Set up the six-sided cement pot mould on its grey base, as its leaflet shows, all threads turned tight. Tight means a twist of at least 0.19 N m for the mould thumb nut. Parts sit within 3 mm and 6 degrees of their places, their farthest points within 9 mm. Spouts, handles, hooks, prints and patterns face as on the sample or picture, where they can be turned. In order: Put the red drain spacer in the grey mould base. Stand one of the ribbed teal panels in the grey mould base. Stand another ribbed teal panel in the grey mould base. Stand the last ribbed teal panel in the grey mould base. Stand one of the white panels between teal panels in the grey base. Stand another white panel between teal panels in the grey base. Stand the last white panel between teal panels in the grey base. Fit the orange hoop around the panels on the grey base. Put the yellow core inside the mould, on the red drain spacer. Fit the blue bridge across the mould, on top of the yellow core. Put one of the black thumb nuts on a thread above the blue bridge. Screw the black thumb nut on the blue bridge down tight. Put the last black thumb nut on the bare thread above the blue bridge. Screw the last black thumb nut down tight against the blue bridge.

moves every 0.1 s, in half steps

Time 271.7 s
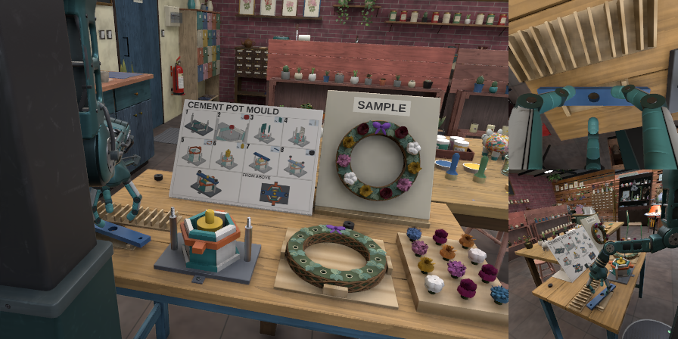C522 R415617454500600500555500416063t500460652i534520652m466520652e436549375

hold
hold
hold
R500508500
R502516500
R502528500500498498500
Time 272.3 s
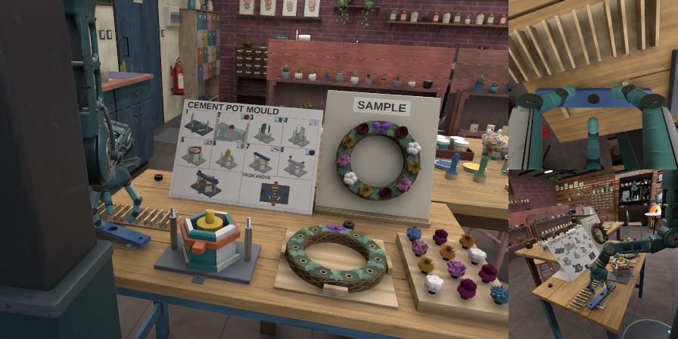C522 R415619453500600500555500416063t500460652i534520652m466520652e436549375

R500534500
R500530500
R500520500
R500510500
hold
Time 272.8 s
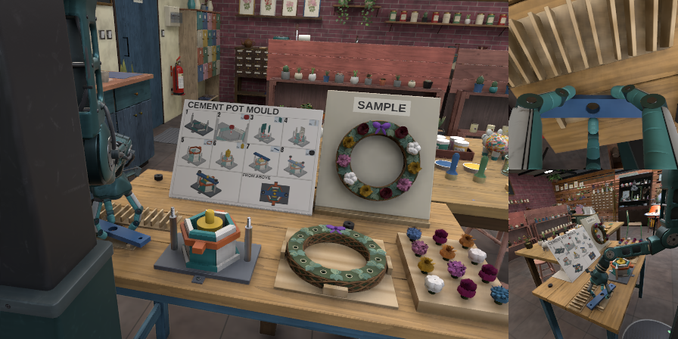C522 R415625453500600500556499417063t500460652i534520652m466520652e436549377

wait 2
Rt500504500i496498500m504497500
hold
Rt500504500i496498500m504497500
Rt500504500i496498500m504498500
Rt500504500i496498500
Rt500500501i499500500m501499500
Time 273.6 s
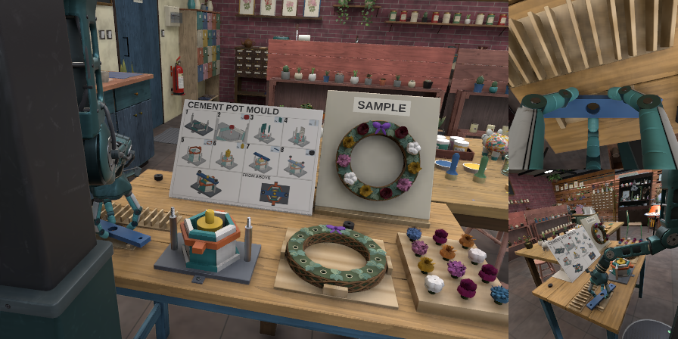C522 R415625453500600500556500417052t500466652i529517652m470517653e436549377

Rt500511497i485492495m516491494
Rt500523490i472484485m530483484
R500494500t500528487i466480480m536479478
R500480500t500519491i475485485m532481482
R500458500t500510496i485491492m529483486
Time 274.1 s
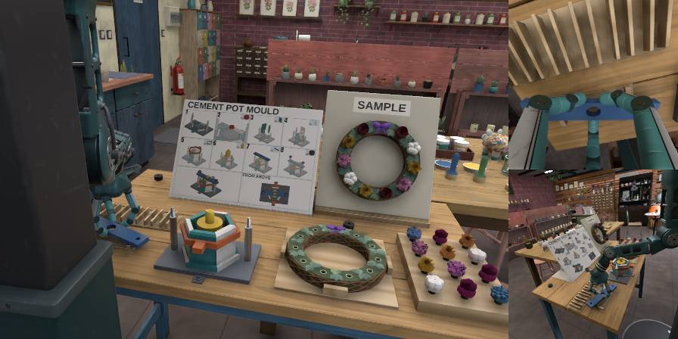C522 R415622453500600500556499417036t500479648i517510648m468519653e436549376

R500434500t500503499i492495496m525486490
R504418499t500499501i497498499m520488493
R512408497t500497501i500500501m517490494
R527408492500498500500t500495501i503502501m514492496
R548414485500494500500t500494502i505503502m511494497
